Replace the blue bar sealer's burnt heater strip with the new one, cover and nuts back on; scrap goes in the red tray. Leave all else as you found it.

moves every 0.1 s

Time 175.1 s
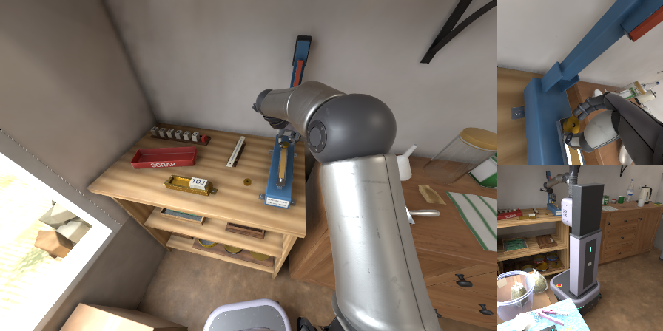C546 R536592370500600500596500528030t512518605i520560605m505560606r492534555e531526290 E493546

R497500498500542500500t500501500i500496500
R498500498500525500500i500496501m500496500
R499500498500510500500t501505499i500499500m500499499
R500499498500494500500t502512497i500497499m500495498r500500499
R500499499500479500500t502518496i499494498m500493497r500500497
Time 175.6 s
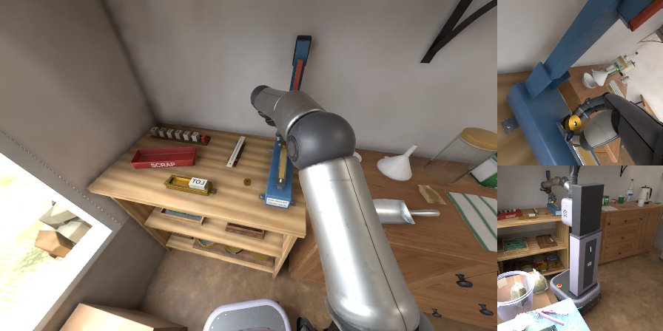C546 R535593369500600500600500505022t513522604i520557605m505556605r492534555e526534295 E493546

R500499499500460500500t502517495i499493498m500492497e516467478
R501498499500444500500i499493498
R500499499500434500500t500517495r500500498
R500499499500429500500r500500498e551469472
R499499499501427500500r500500498
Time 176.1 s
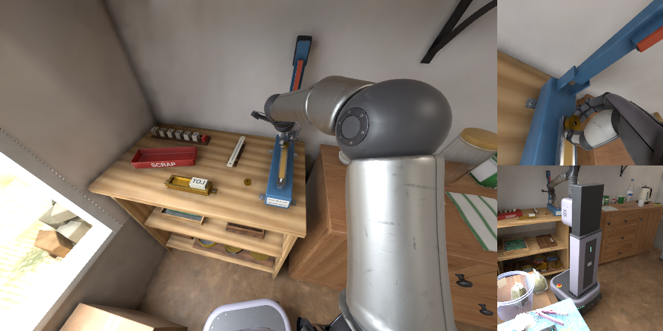C546 R536593370500600499567501575021t514522604i520556605m505554605r492534551e537521285 E493546

R499499499501427500500
R498499498501427501500r500500498
R498499499500427501500
R498499499501428501500
R500499499501430501500t500515496i499492498m500491497r500501498
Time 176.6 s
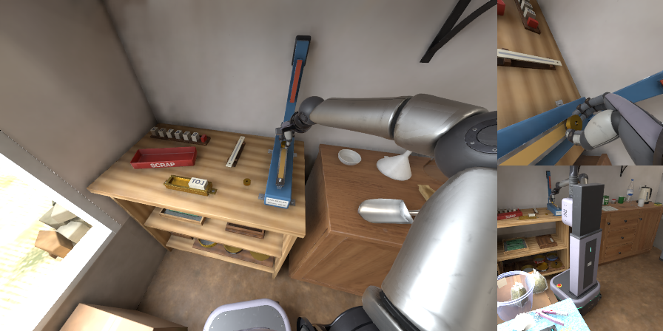C546 R534593369500600498472502596020t511523604i520556605m505556605r492534549e569527282 E493546

R500498499502430501500
R501499499501429501500
R501499499501428501500
R501499499501429502500t502512497i499495499m500493498r500501500
R500499499501440502500t500504499i500498499m500498499
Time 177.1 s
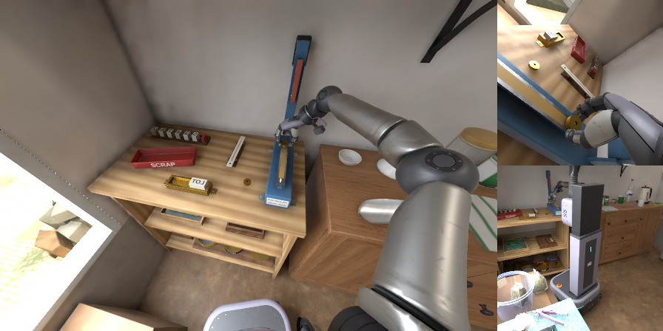C546 R535592370501600499405501531021t512523604i520557605m505556605r492535547e576548292 E493546

R499499498501455502500t499499500i500501500m500501500r500499500
R499499498501481501500t499498500i500502500m500502500r500499500
R499499498500507500500t499497500i500503500m500503500
R500499499500534499500t499496500i500504500m500504500e532489478
R500499499500553499500i500502500
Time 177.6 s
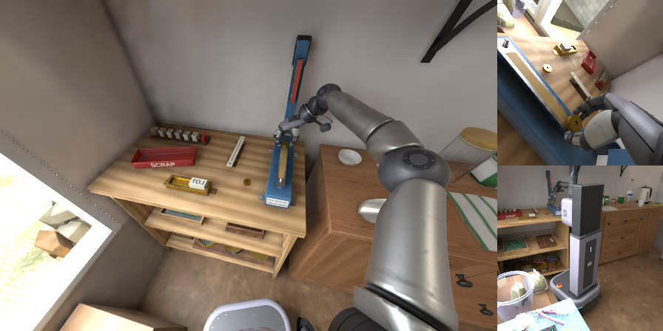C546 R535593369501600499403501525029t511519604i520560605m505560605r492535547e572551296 E493546

R499499499501565500500t500497500i500501500r500500503
R498498498501569501500t501498500i500501500m500501500r500499505
R497498498501570502500m500501500
R497499498501569502500r500499505e471441478
R498499499501570501500t501500500r500500504
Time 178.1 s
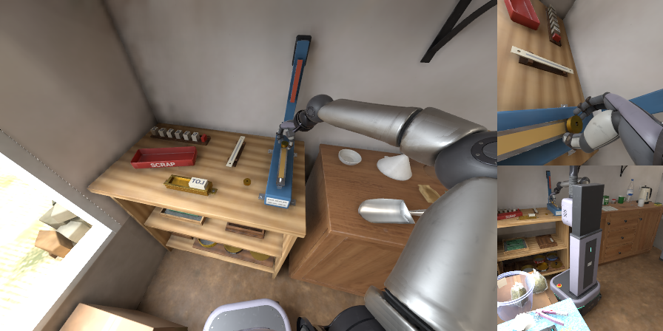C546 R534593369501600499465502593033t512516604i520562605m505562605r492533553e576534284 E493546

R501498499501571501500
R502497500502572500500e413458497
R503497500502573500500
R502498500502573499500
R500498500502573499500e433513519
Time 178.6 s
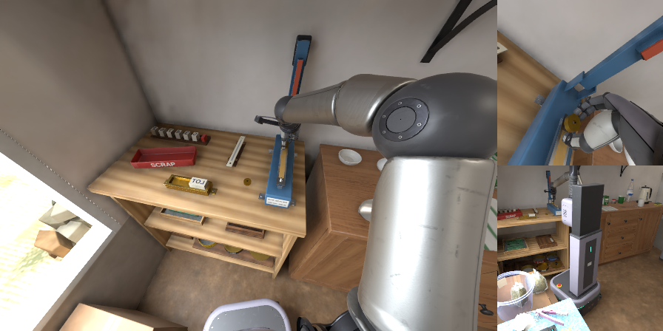C546 R536592369500600499560501580033t512516604i520562605m505562605r492534555e545519283 E493546

R498499500501573499500
R497499499501571500500t500504500i500498500m500497500
R497500499500560500500t500505500i500496500m500495500
R496500498500546500500t500501500
R497500498500528500500t501499500i500496500m500495500
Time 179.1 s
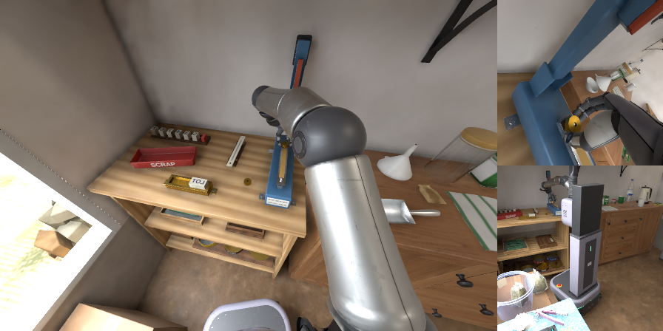C546 R536592369500600500600500507027t512518605i520558605m505557605r492534555e528532293 E493546

Ri500496500
Rt501506499i500499500m500499499
Rt501512497i499498499m500497498r500500498
Rt501518495i499495498m500494497
Ri499494498m500493498r500500497
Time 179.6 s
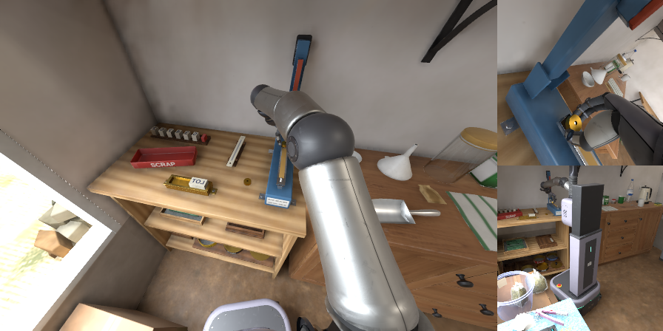C546 R535592369500600500600500499021t513523603i520557605m505556604r492534554e527535295 E493546

R500499499500496500500i499493499m500493498
R501498499500487500500t501514497r500500498
R501498499500472500500r500500498e511475485
R501498499500454500500i499493498r500500498
R500499499500440500500
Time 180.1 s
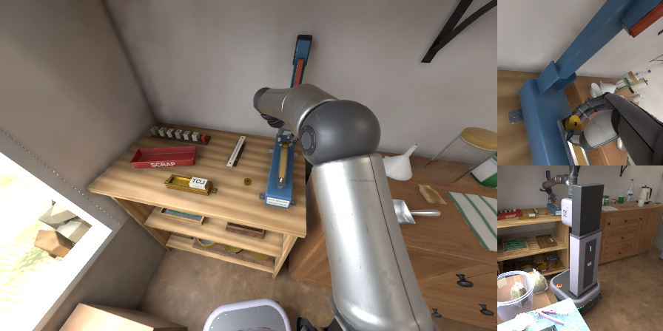C546 R536592370500600500595500532021t513521604i519555605m505555604r492534551e529529291 E493546

R500499499500432500500i499494498r500500498e542463470
R499499499500429500500
R499499499500428500500
R499499498501428500500t500516495m500495498r500501498e580502486
R498500498501427501500
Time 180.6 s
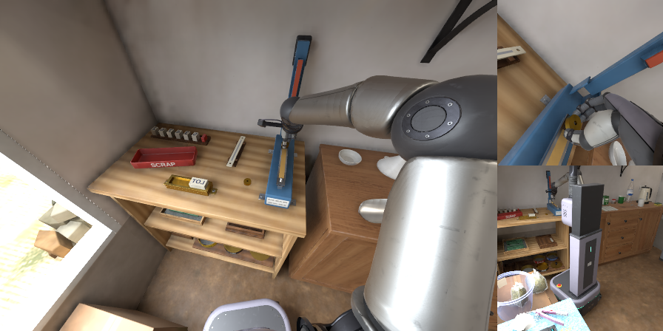C546 R535592369500600499526501597020t514523604i519557605m505555605r492534548e550519282 E493546

R498500499501428501500
R499499499501429501500t499513496m500493497r500501499
R500499500501430500500
R500499500501430500500
R501499499501429501500
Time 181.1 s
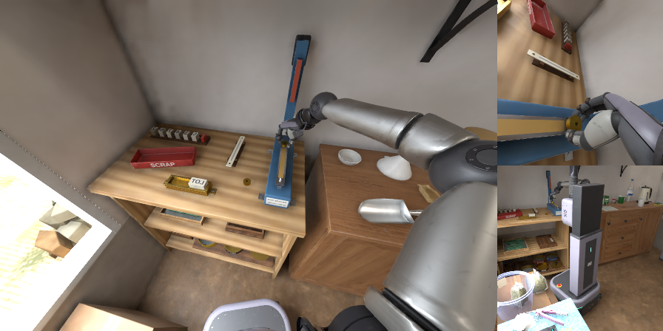C546 R535592369502600499433502574021t511523604i519556605m505556604r492535547e578539285 E493546

R501499499501428502500
R500499499501432502500t501508498i500496499m500496499
R499499499501443502500t500501500i500499500m500499500
R499499498501459502500t499499500i500501500m500501500
R499498498500476501500t499497500i500502500m500503500
